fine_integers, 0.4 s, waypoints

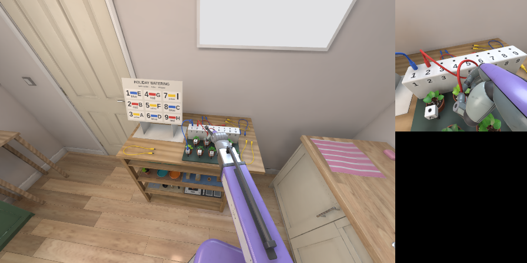R 675 346 1020, 11 64 -76, 94 -32 -14, 0, tips 18 39 103, 19 56 103, 6 35 84, -8 30 76, -17 32 67. Base. Head 18 43. Camera 35 198 1686, 70 23 -68, 31 -95 0
67521,34636,101951,-21115,-14290,-6558,0,1765,3894,10279,1942,5566,10264,641,3491,8379,-843,3025,7578,-1746,3160,6735,0,0,0,3201,7437

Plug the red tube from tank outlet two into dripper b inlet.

67405,34589,100995,-21101,-14280,-6568,0,1794,4115,10235,1993,5308,10135,642,3273,7750,-832,2873,6988,-1579,3040,6096,8,-7,0,3201,7437
